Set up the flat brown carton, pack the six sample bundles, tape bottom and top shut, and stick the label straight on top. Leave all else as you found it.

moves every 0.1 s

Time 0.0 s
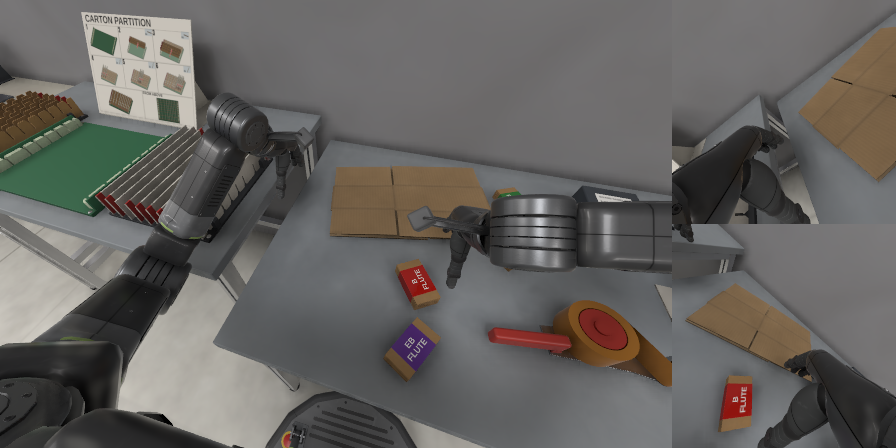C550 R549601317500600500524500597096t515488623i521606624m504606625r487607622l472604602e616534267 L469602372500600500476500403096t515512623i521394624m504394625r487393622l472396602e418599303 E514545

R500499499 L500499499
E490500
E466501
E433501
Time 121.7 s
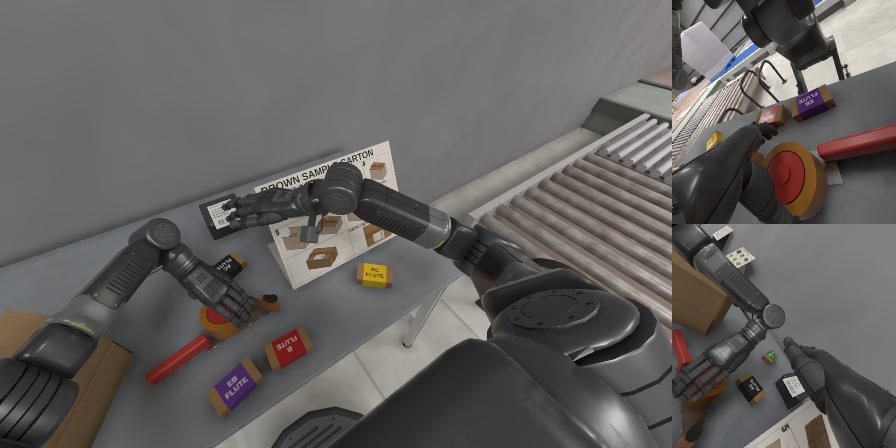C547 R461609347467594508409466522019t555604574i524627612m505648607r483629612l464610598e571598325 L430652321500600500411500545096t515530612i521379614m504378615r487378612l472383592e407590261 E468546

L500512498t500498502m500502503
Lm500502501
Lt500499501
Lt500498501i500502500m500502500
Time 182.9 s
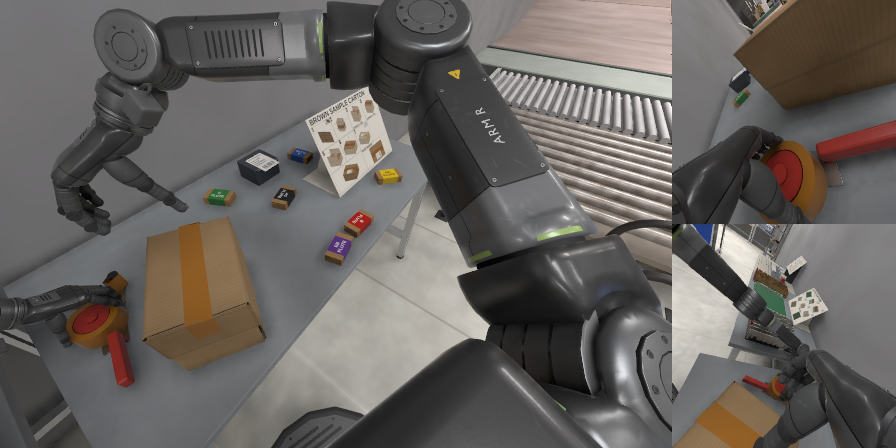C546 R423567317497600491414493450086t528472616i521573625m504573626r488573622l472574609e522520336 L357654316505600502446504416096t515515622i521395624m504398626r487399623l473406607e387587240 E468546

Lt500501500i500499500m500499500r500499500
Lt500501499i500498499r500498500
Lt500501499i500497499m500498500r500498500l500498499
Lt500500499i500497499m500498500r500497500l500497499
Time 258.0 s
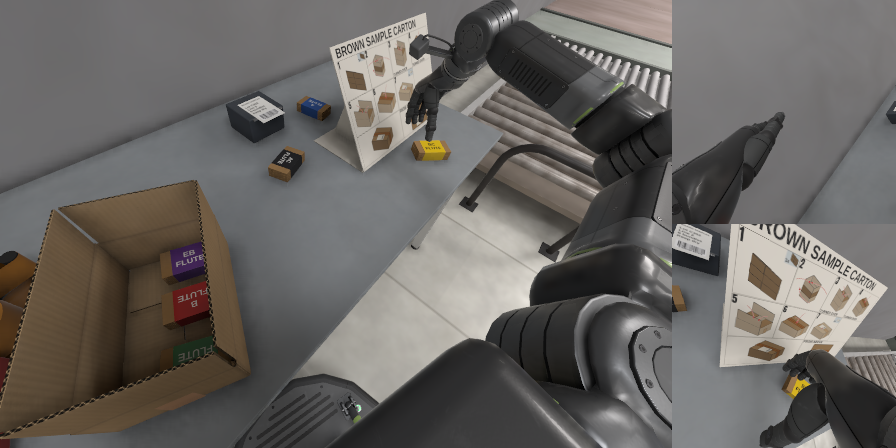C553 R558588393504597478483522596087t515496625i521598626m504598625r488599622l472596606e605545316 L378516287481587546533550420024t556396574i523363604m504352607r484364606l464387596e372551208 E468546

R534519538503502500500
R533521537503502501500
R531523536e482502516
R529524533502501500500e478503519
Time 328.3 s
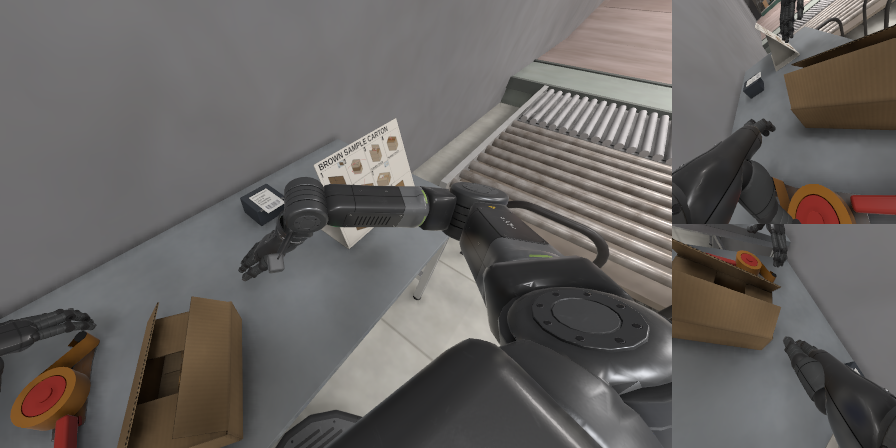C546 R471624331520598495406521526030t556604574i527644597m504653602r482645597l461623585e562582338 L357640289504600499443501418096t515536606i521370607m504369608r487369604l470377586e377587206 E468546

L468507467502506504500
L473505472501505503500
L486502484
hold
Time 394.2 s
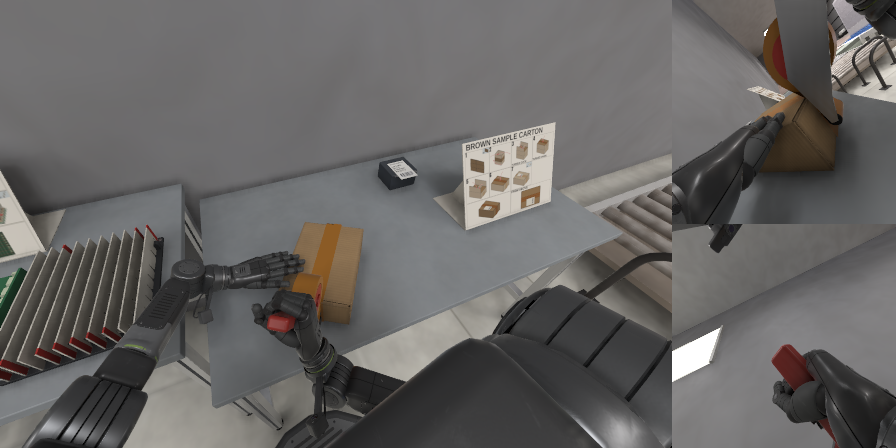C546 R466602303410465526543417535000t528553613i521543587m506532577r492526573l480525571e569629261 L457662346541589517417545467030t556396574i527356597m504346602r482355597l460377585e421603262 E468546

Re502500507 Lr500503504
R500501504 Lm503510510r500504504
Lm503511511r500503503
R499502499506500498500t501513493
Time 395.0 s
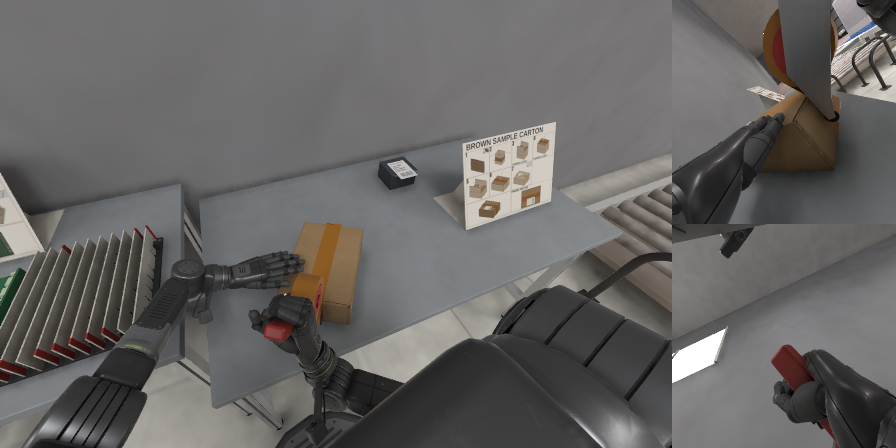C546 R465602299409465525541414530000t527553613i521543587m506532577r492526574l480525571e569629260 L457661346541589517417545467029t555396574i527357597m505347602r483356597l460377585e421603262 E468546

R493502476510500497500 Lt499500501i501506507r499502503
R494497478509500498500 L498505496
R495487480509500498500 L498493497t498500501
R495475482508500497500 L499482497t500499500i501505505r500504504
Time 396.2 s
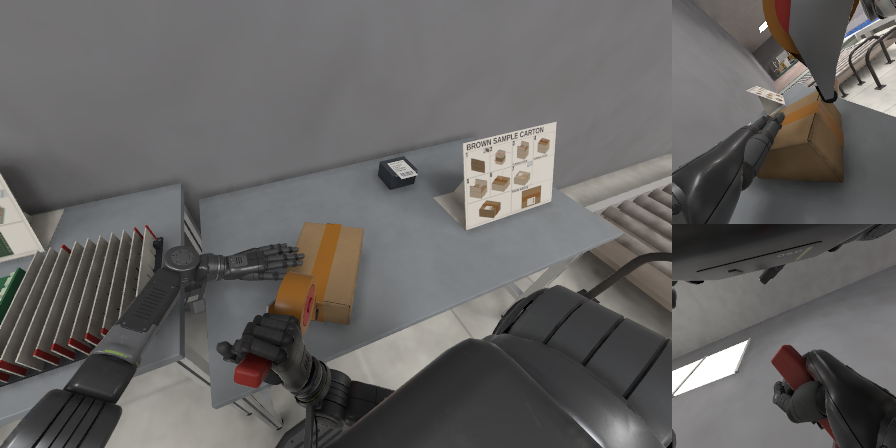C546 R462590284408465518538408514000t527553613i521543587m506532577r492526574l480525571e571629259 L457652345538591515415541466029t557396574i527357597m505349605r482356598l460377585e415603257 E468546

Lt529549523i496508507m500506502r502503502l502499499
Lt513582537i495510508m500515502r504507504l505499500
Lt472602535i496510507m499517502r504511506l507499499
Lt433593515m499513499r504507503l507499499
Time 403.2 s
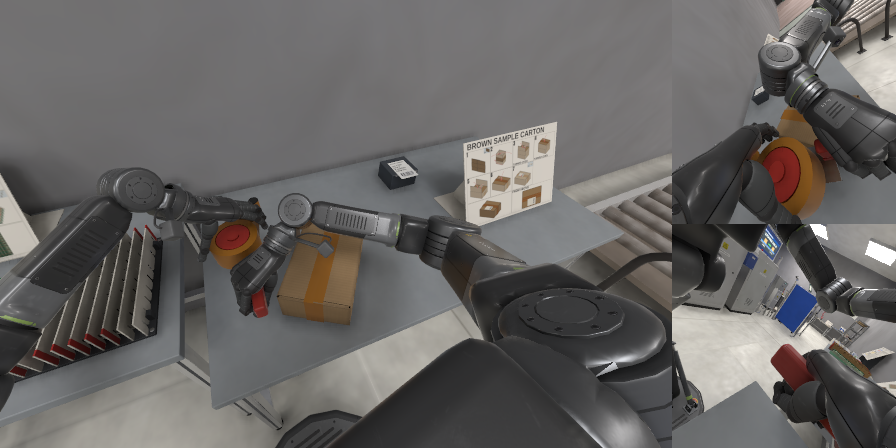C546 R458629313483594470437466430000t527553614i521543587m506532577r492526574l480525571e554597331 L443612345503600500424502435096t515527614i521381615m504379615r488377611l471381591e397579260 E468546

Lm500498499
Lt500501500
hold
L500498498
hold
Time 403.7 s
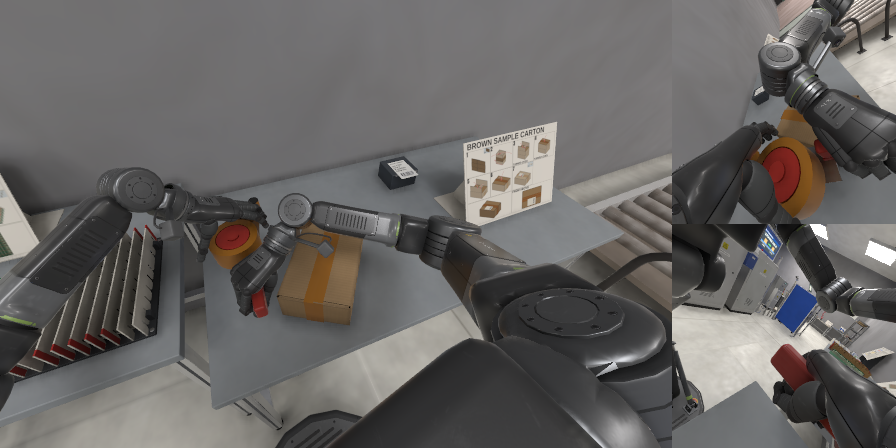C546 R458629313483594470437466430000t527553614i521543587m506532577r492526574l480525571e554597331 L443612345503600500424502435096t515529614i521378613m504377615r488377611l471381591e396579260 E468546

hold
hold
Lt500495503i500504503m500505504r500505504l501506505
Lt500489507i500510507m500511508r500511508l501511509
Lt500488507i500511508m500512508r500512508l501512509
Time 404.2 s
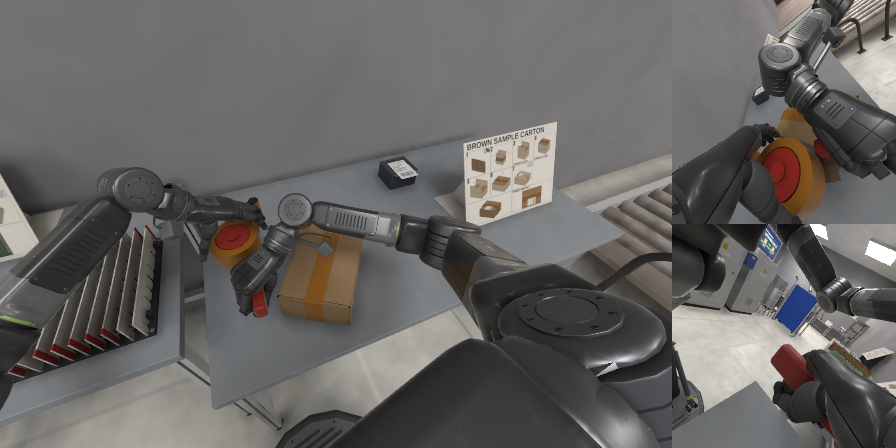C546 R458629313483594470437466430000t527553614i521543587m506532577r492526574l480525571e554597331 L443612345503600500424502435096t515522618i521384618m504384620r488384616l472391599e396579259 E468546

Li500511508m500513507r500513507l500510507
Li500512506m500513504r500513504l500509505
Lt500497502i500513504m500512502r500512502l500510505
Li500500499m500511500r500510501l500509504
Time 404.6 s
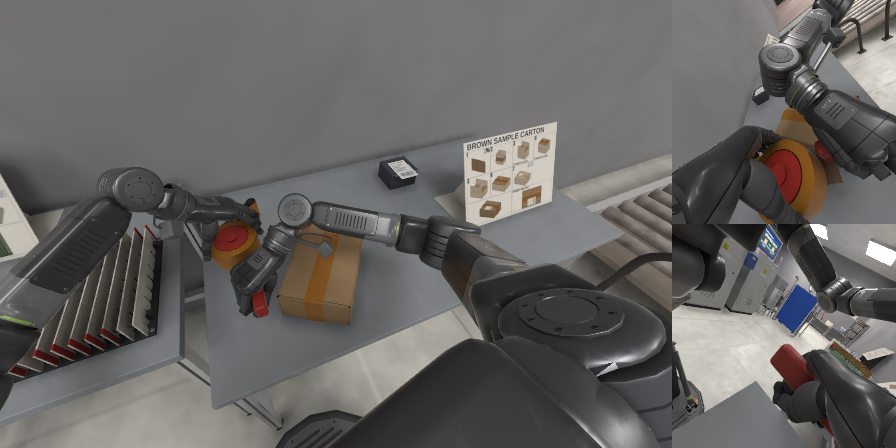C546 R458629312483594470437466430000t527553614i521543587m506532577r492526574l480525571e554597331 L444612345503600500424503435096t515518621i521397624m504398625r488399622l473404607e396579260 E468546

R500497499 Lt500492502i500501500m500501500r500502500l500498499
Lt500474505i500505502m500503501
Lt500459504i499518504m500507501r500501500
Lt501459503i499521504m500513501r500507501
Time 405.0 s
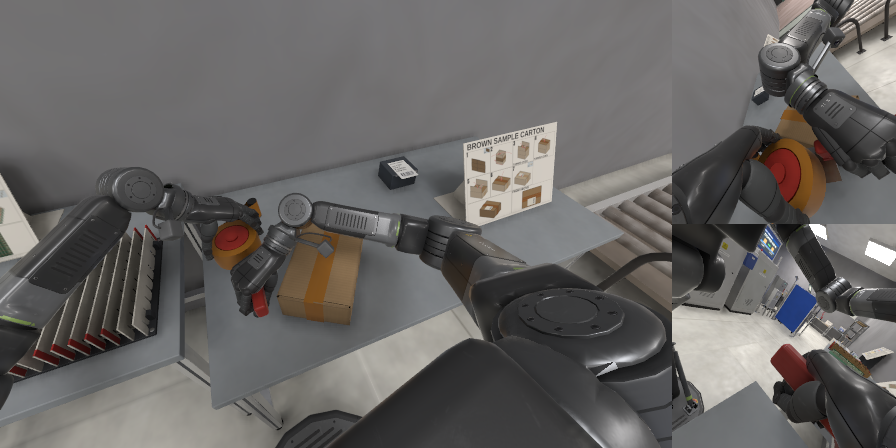C546 R458629313483594469437466431000t527553614i521543587m506532577r492526574l480525571e554597331 L443612345503600500424502436096t515511623i521395624m504395625r488397621l473401605e396579259 E468546

Li499523505m501515501r500510502
Lt501464502m501516501
hold
Lr501508501
hold
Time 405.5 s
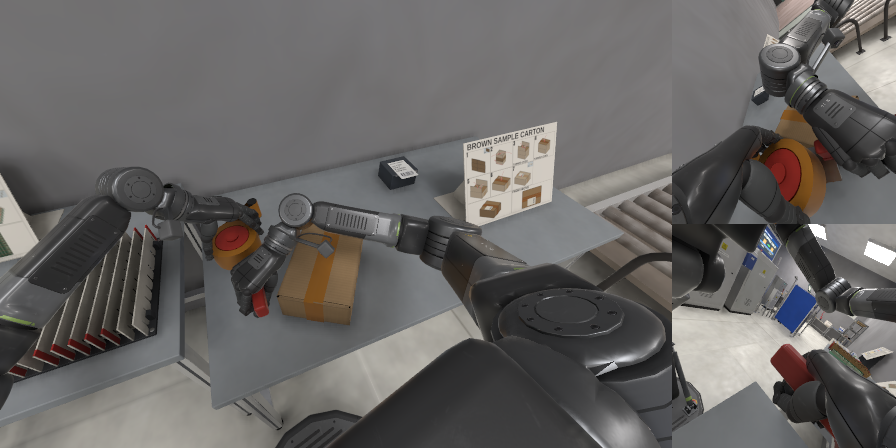C546 R458629312483594469437466431000t527553614i521543587m506532577r492526574l480525571e554597331 L443612345503600500423502436096t515512623i522394624m504396625r487398621l472400605e396579260 E468546

hold
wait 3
Rt510479506i500501505m500503510r499504511l501505510
Rt511476504i501506509m500504511l500505510
Rt511469505m500504511r498504511l499505510
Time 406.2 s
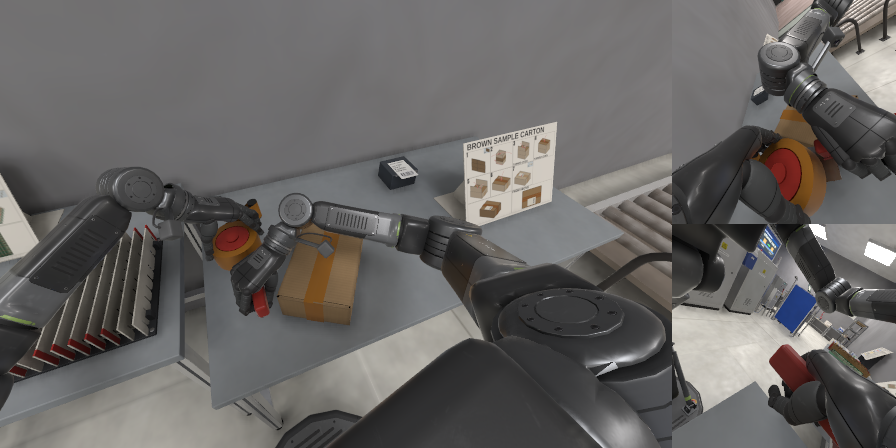C546 R458628313483594470437466430000t534540618i520544592m506534584r491529582l480528579e554596331 L443612345503600499423502436096t516512623i522394624m504395625r487398621l472400605e397579260 E468546

R500500499500500500500t510460504i501508508m499506511r499506511l499507509
Rt501464503i502509508m499507511r499507511l500507509
Rt498470501i502509507m500507510r500507510l501508508 Lt497464502i498525505
Rt495476497i500508506m500508510r499509510l501509508
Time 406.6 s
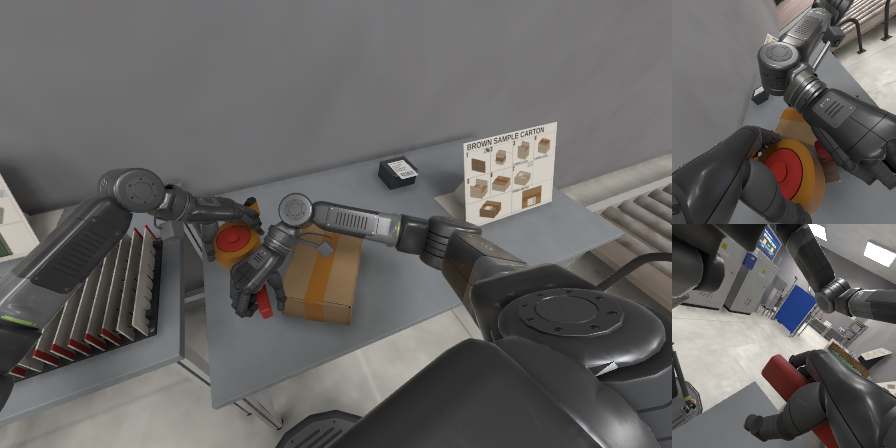C546 R458628313482594469437466431035t540498622i523555602m505542597r490536595l479536589e554597331 L443612345503600500424502435096t517511623i522394624m503395625r487397621l472400605e396579260 E468546

Rt495480496i499504505m500509509r499509509l501510507 Lr502510502
Rt493482495i498499503m499510509r499510509l500510507
Rt493488496i499496502m500511509r499511508l499510506
Rt494493497i499496502m499511508r500512508l498511506 Lt495465502r502509502
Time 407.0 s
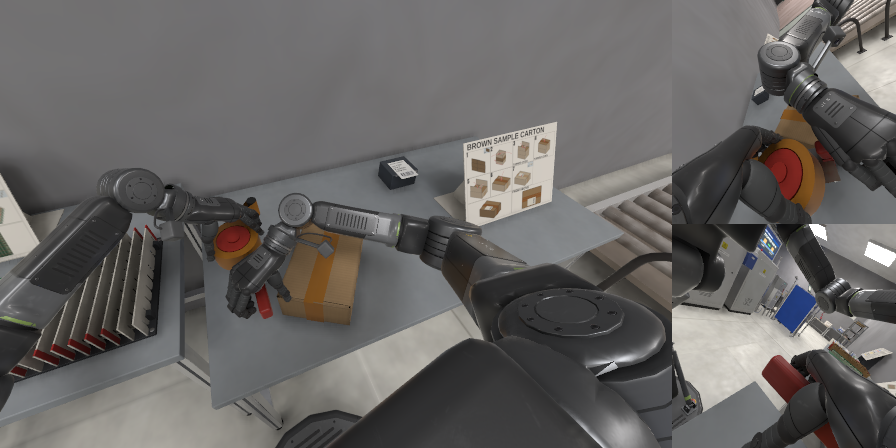C546 R458628313483594470437466430065t532475617i521557607m505553609r489548606l478548598e554597331 L443612345503600500424502435096t517511623i522394624m503395625r487397622l472400605e396579259 E468546

Rt496496498i500498503m500510507r500512507l498511505
Ri500500503m500508506r500512506l497512504
Rt499499500i500501503m500505505r499510505l498510503
R501499498i500502503m500504504r499507504l498508503
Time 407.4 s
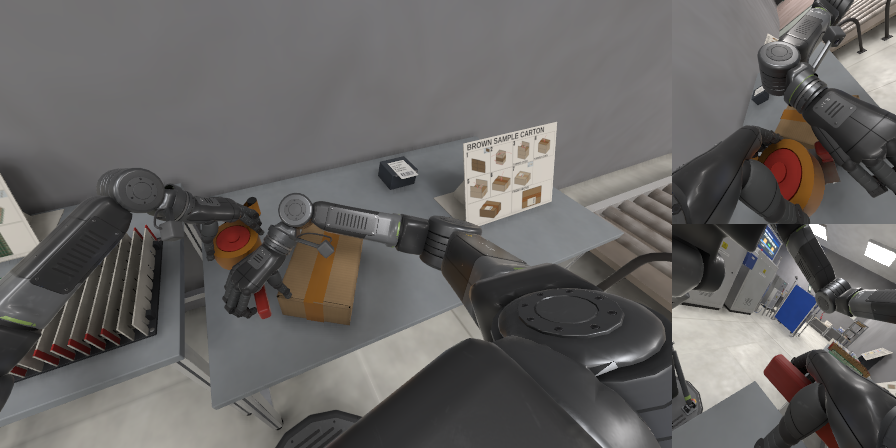C546 R458629313483594470437466431073t529471615i521556611m505564617r488563615l475562604e554597331 L443612345503600500424502435096t515511623i522394624m503395625r487397622l472400605e396579259 E468546

Ri500502503m500504504r499505504l499505502
R501499498i500502503m500504504r500504503l499504502 Lt497466502i497524505m503517501
Ri500502503m500504504r500504503l499504502
Ri500502503m500504503r500505503
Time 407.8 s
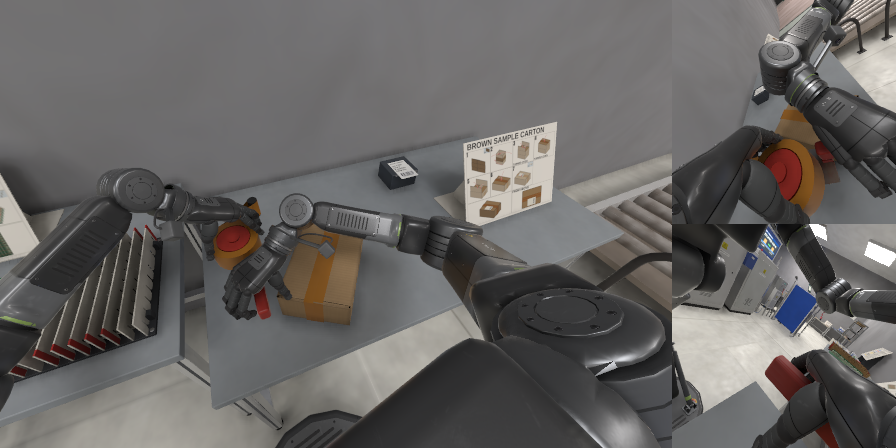C546 R458629312483594470437466431076t529473617i521558615m504569622r488569619l474568607e554597331 L443612345503600500424502435096t515511623i522394624m503395626r487397622l472400605e396579259 E468546

Ri500502503m500503503l499504502
R499494498i500503503l499504501
R496483498i500503503l499504501
R494475497i500504503l500503501
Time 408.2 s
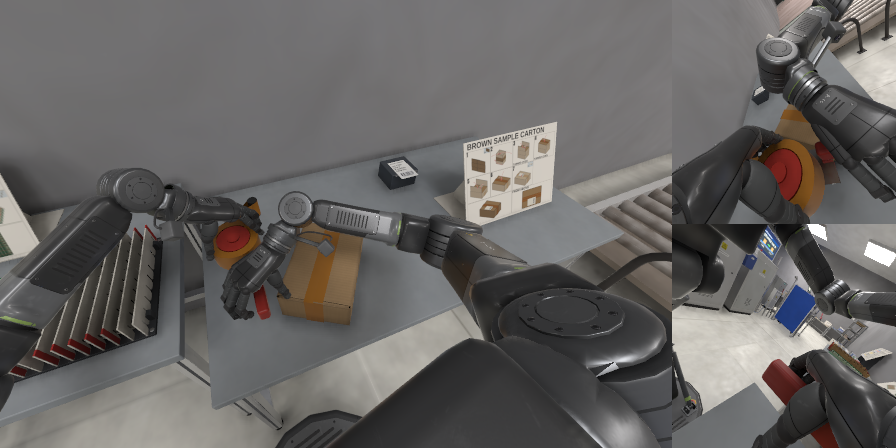C546 R457626312483594470437466431079t529473617i521562619m504572625r487573622l472573609e554596332 L443612345503600500424502435096t515511623i522394624m504395626r487397622l472400605e396579259 E468546

R494471497i500504503
R495467497i500504503
R496461499i500504503e493482511 Li496525504r503509502
R498457499i500504502
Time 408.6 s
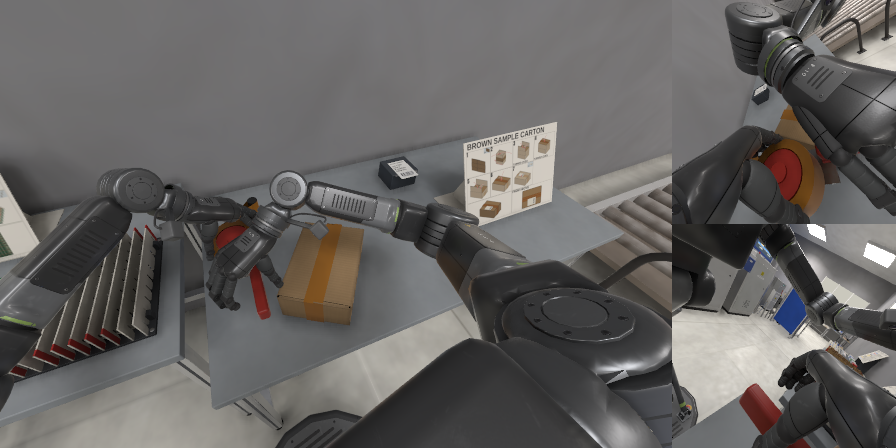C546 R455612312483594470437466430082t529473617i521567623m504572625r487573622l473575610e551590335 L443612345503600500424502435096t515511623i522394624m504395626r487397622l472400605e397579259 E468546

R498456499i500504502
R498465498i500504502
R499483498
hold
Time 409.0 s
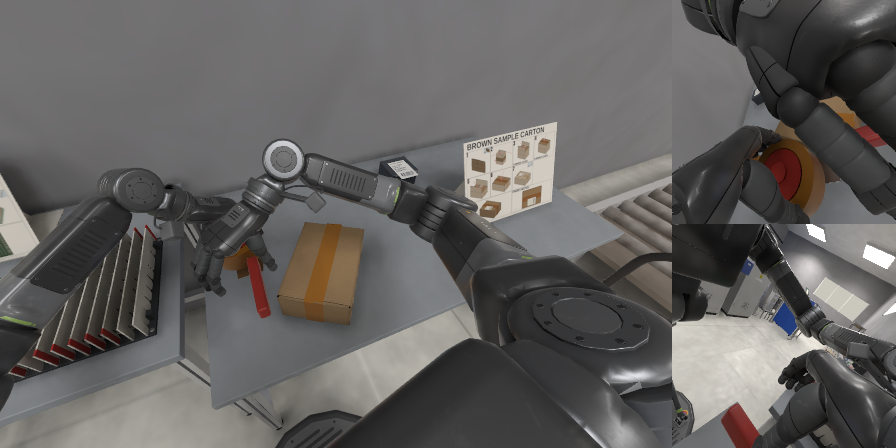C546 R455599312483594470437466430084t529473616i521572625m504572625r487573622l473575610e549585338 L444612345503600500424502435096t515511623i521396624m504395626r488397622l472400605e397579259 E468546

R500499499
hold
R505495508500506500500
R514488526501516502500 Lt498467502m502518500r502508501
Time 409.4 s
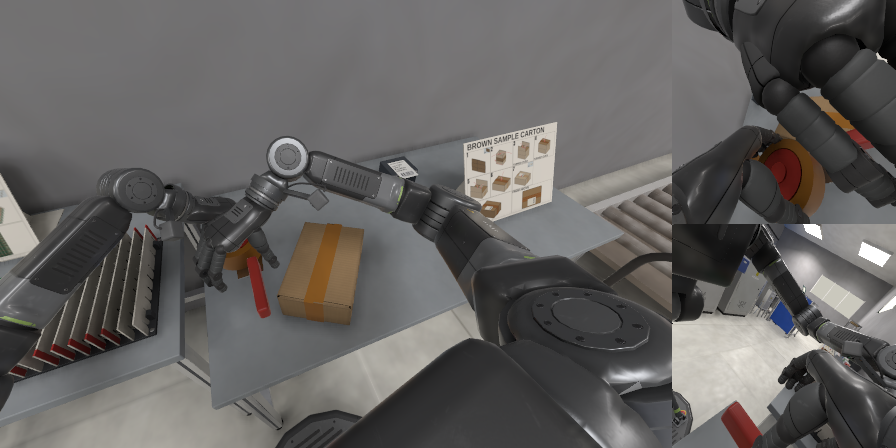C546 R456597315481594471433466435085t529472616i521572626m504572625r487573622l473575610e550585338 L444612345503600500424502435096t515511623i521396624m504395626r488397622l472400605e397579259 E468546

R521484537502525503500
R522483537502530504500
R520484534501533504500
R518484534502533504500e547481490
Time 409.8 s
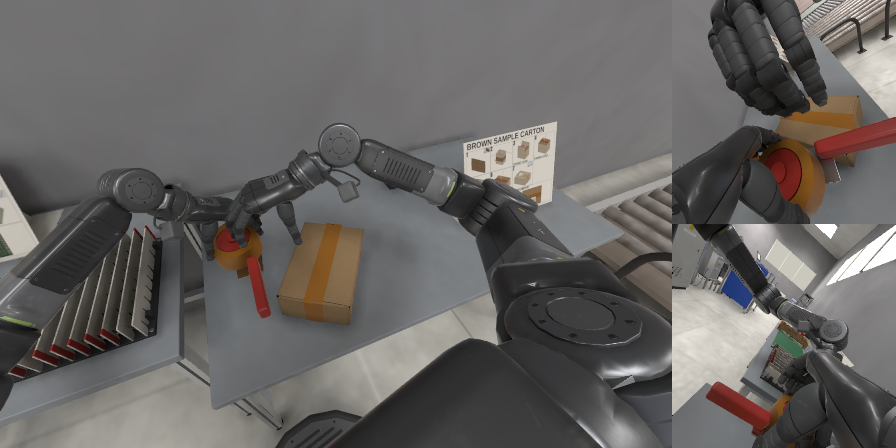C546 R463591330467593483414463464085t529472616i521572626m504572625r487573622l473575610e570580335 L443612345503600500424502435096t515511623i521396624m504395626r488397622l472400605e396579259 E468546

R517484533502533504500
R517484533502533504500
R517485532501533504500
R517485533502533504500
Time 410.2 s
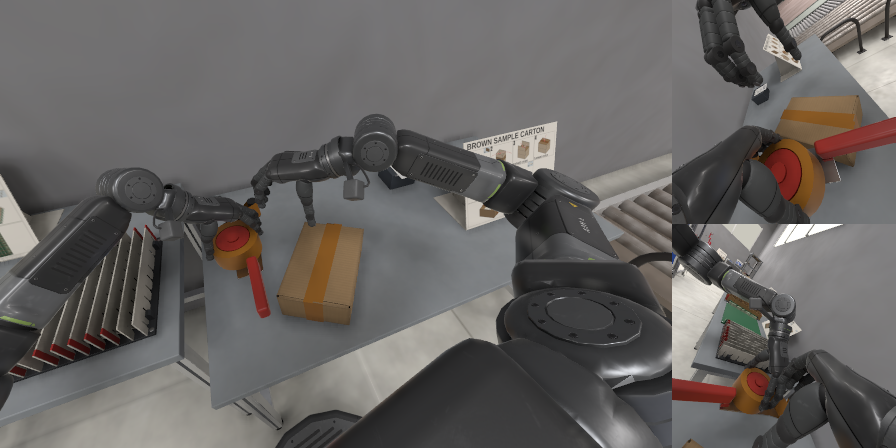C546 R471584347458591507410458513085t529472616i521572626m504572625r487573622l473575610e586571331 L443612345503600500424502435096t515511623i521396624m504395626r488397622l472400605e396579259 E468546

R517484533502533504500
R516484532502533504500
R516484533502533504500
R516484535502533504500
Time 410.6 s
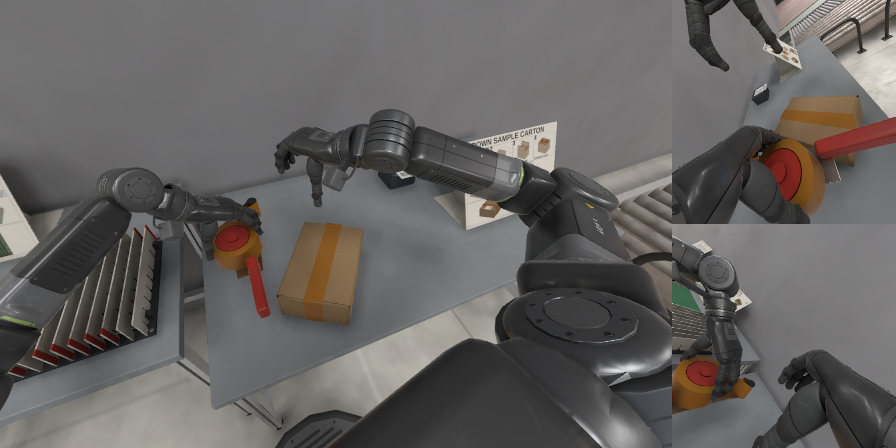C546 R478578363461588529429452551085t529472616i521572626m504572625r487573622l473575610e590570329 L443612345503600500424502435096t515511623i521396624m504395626r488397622l472400605e396579259 E468546

R516484535501527503500 L496496495500501500500
R515485533500516501500 L491494488500503500500
R512489524500507500500 L483489477501508500500
R506494510 L474485466501515500500t498468502i496523504r502509502
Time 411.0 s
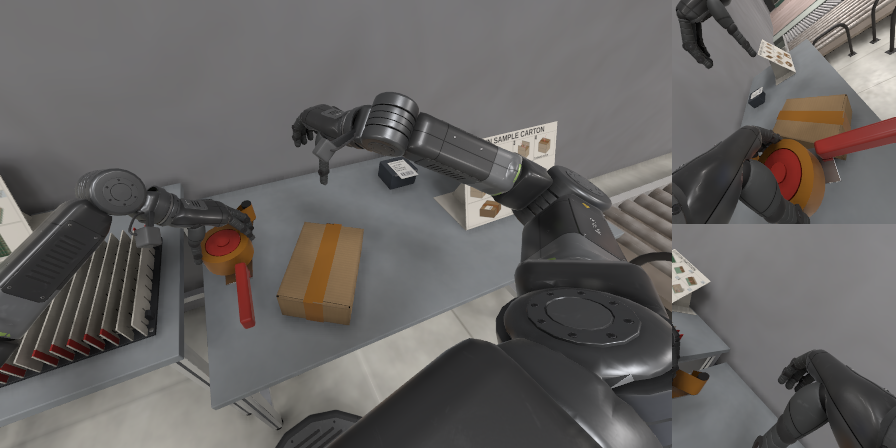C546 R484573376466587536442450564085t529472616i521572626m504572625r487573622l473575610e588570329 L438609338503600500419503442096t515511623i521396624m504395626r488397622l473400605e393579256 E468546

L467481459500519500500
L466480457500521500500e479491477
L466481458500519501500e480489477
L466482458500517501500e481490475
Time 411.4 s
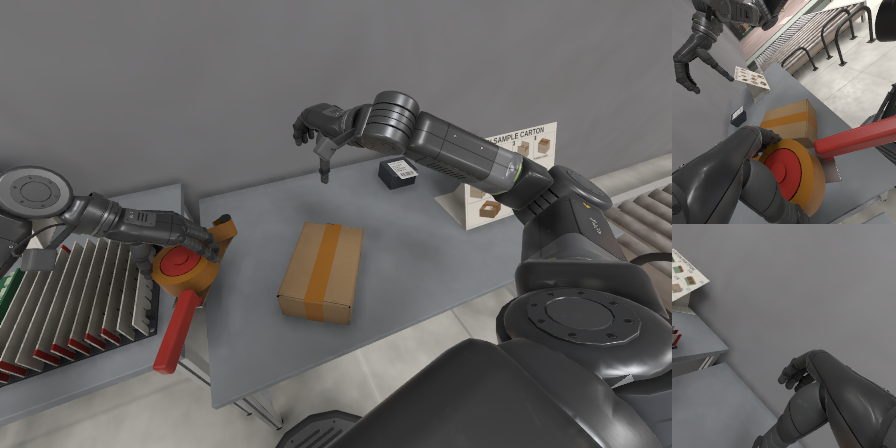C546 R484573376466587537442450564085t529472616i521572626m504572625r487573622l473575610e589570330 L424603321502600501406502467096t515511623i521395624m504395626r488397622l473400605e384576246 E468546

L474485466499512500500
L487491482
hold
hold
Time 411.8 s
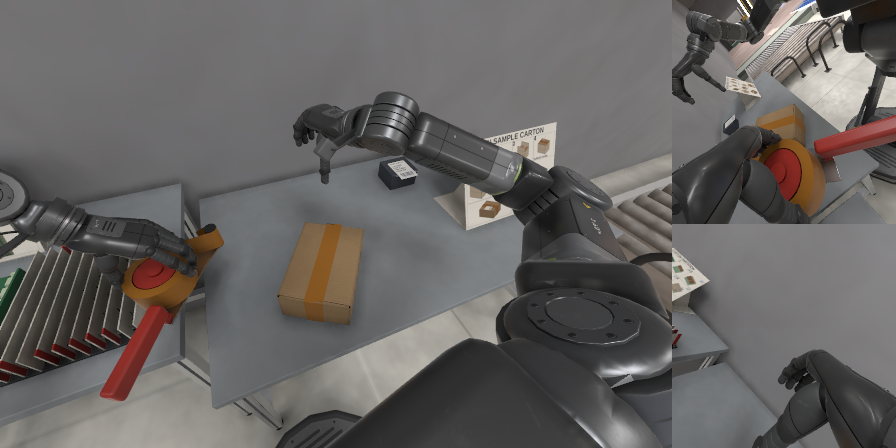C546 R484573376466587537442450564085t529472616i521572626m504572625r487573622l473575610e589570330 L419600315502600500403502474096t515511623i521395624m504395626r488397623l473400605e380575240 E468546

hold
hold
Lt497469502i497524504r502508501
R499498497
hold
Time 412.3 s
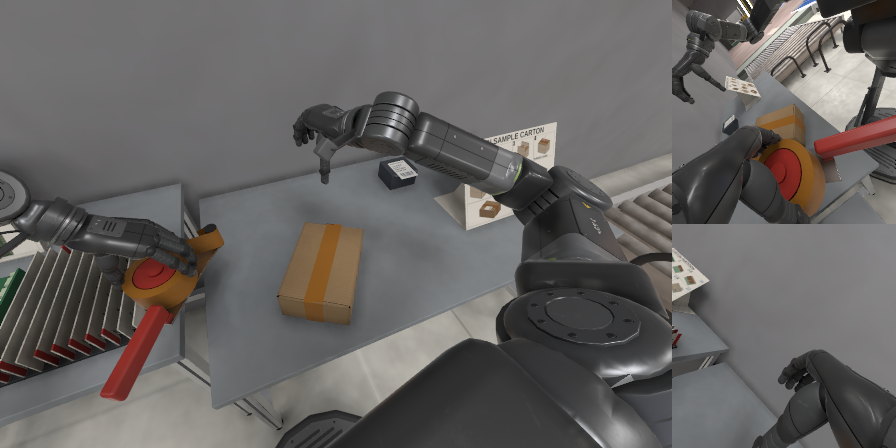C546 R484573376466587537442450564085t529472616i521572626m504572625r487573622l473575610e589570330 L419600315502600500403502474096t515511623i521395624m504395626r488397622l473400605e380575240 E468546

hold
hold
B500499499
B501495498
B502489496
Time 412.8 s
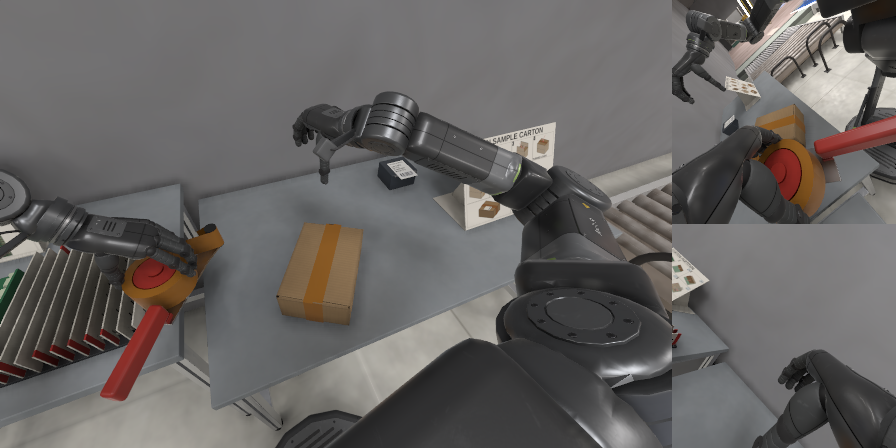C546 R484573376466587537442450564085t529472616i521572626m504572625r487573622l473575610e589570330 L419600315502600500403502474096t515511623i521395624m504395626r488397622l473400605e381575241 E468546

B502482493
B503476490
B504471487
B505466485
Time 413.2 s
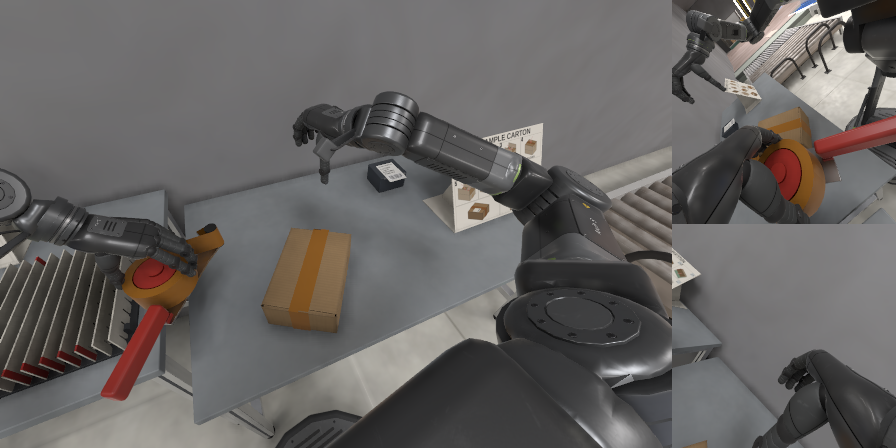C546 R484573376466587537442450564085t529472616i521572626m504572625r487573622l473575610e589570330 L419600315502600500403502474096t515511623i521395624m504395626r488397622l473400605e381575241 E468546

B505460483
B506456482
B506451479
B506447477
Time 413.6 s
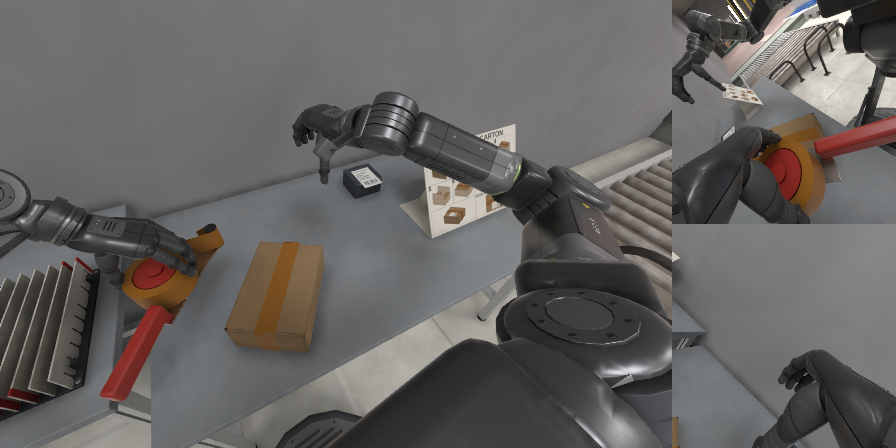C546 R484573376467587537442450564085t529472616i521572626m504572625r487573622l473575610e589570330 L419600315502600500403502474096t515511623i521395624m504395626r488397622l473400605e381575241 E468546

B507444476
Lm503519501 B507441475
B507438474
B508436473
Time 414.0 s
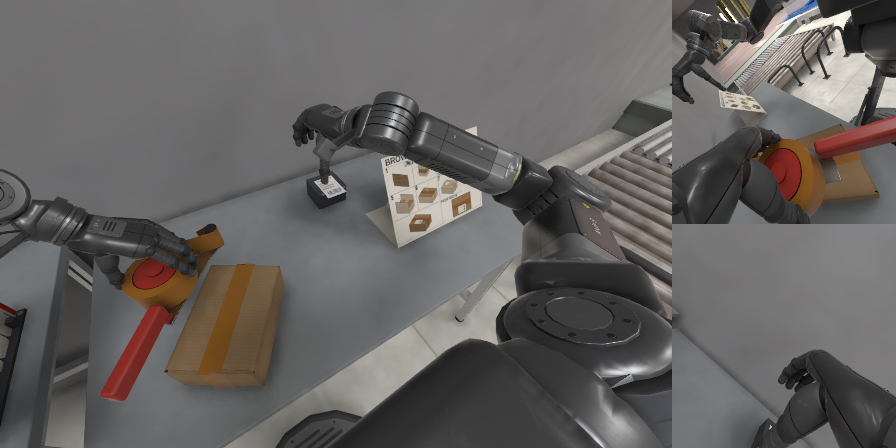C546 R484573376466587537442450564085t529472616i521572626m504572625r487573622l473575610e589570330 L419600315502600500403502474096t515511623i521395624m504395626r488397622l473400605e380575240 E468546

B508434472
B508434472
B508434472
B508434472
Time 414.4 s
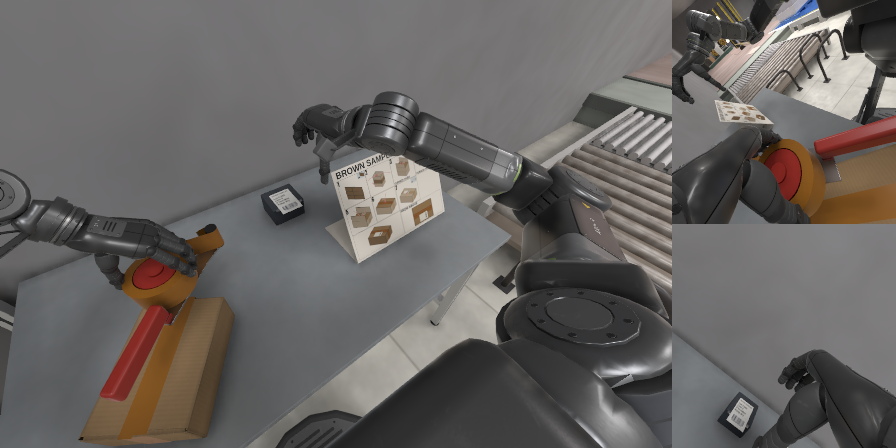C546 R484573376466587537442450564085t529472616i521572626m504572625r487573622l473575610e589570330 L419600315502600499403502474096t515511623i521395624m504395626r488397622l473400605e380575240 E468546

B508434472
B508435473
B507438474
B507439474
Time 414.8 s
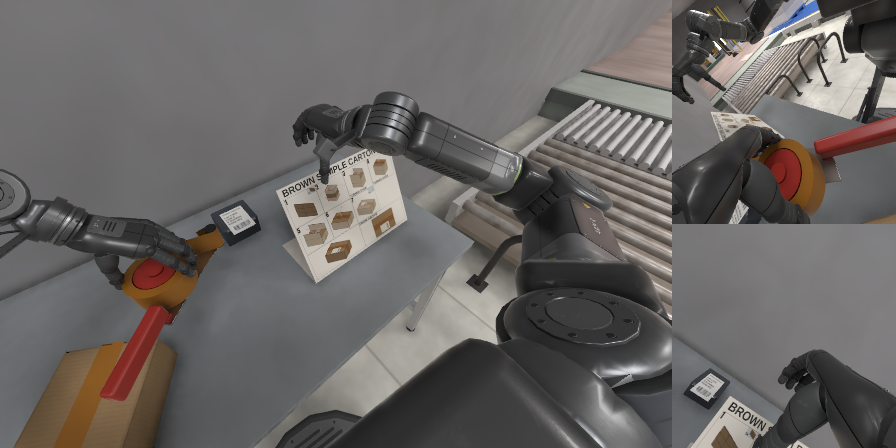C546 R484573376466587536442450564085t529472616i521572626m504572625r487573622l473575610e588570329 L419600315502600499403502474096t515511623i521395624m504395626r488397622l473400605e380575240 E468546

B507442475
B507446477
B506450479
B506454480
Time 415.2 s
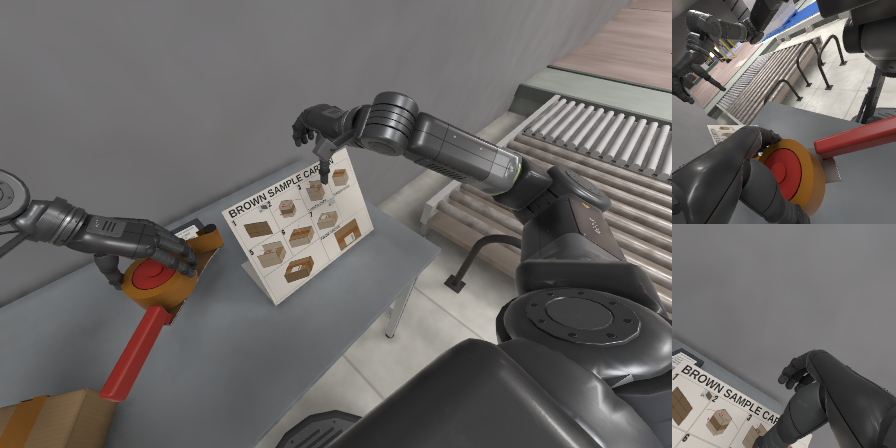C546 R484573376466587536442450564085t529472616i521572626m504572625r487573622l473575610e588570329 L419600315502600499403502474096t515511623i521395624m504395626r488397622l473400605e379575239 E468546

B505458482
Li498525504r501509502 B505464485
B504469487
B503474489
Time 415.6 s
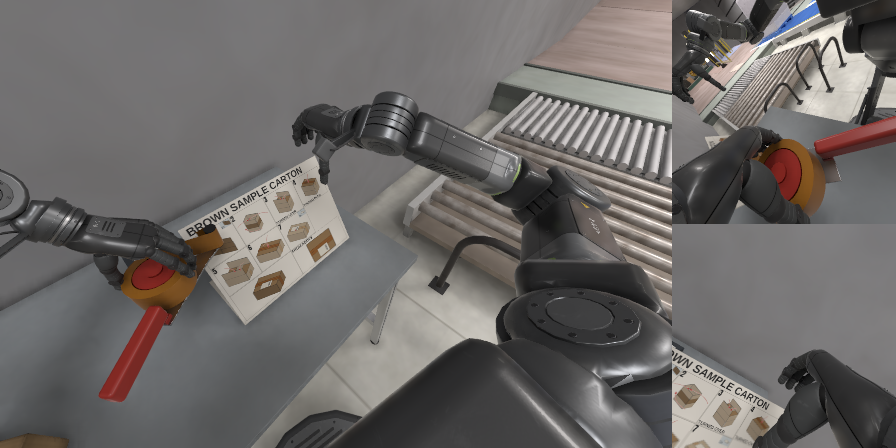C546 R484573375466587536442450564085t529472616i521572626m504572625r487573622l473575610e588570329 L419600314502600499403501474096t515511623i521396624m504395626r488397623l473400605e379575239 E468546

B503480491
B502486494
B501492497
hold
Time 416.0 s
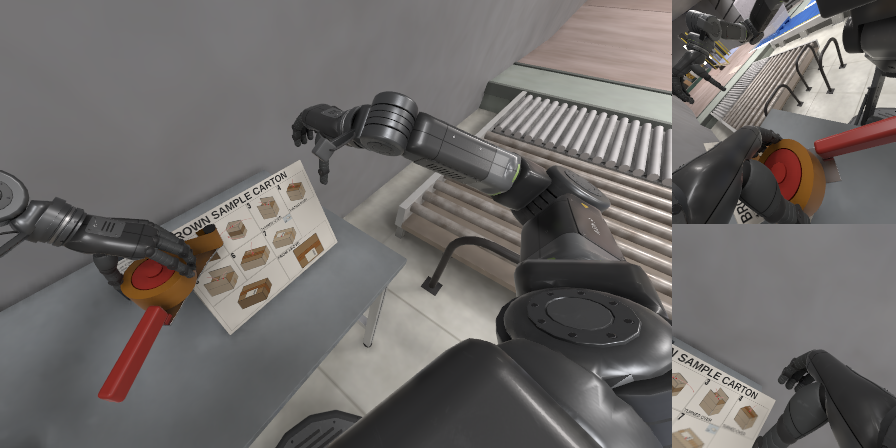C546 R484573375466587536442450564085t529472616i521572626m504572625r487573622l473575610e587570330 L418600314502600499403502474096t515511623i521396624m504395626r488397623l473400605e379575239 E468546

hold
hold
hold
hold
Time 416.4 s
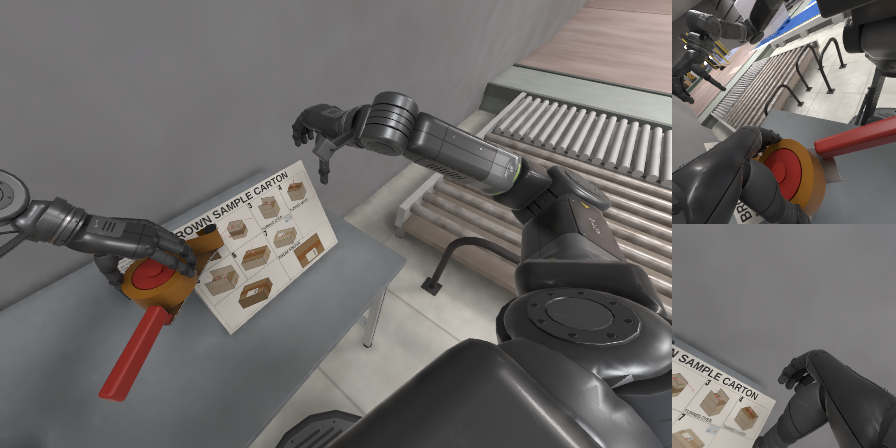C546 R484573376466587537442450564085t529472616i521572626m504572625r487573622l473575610e589570330 L419600315502600500403502474096t515511623i521396624m504395626r488397623l473400605e380575240 E468546

hold
hold
hold
Li497525504r502508501
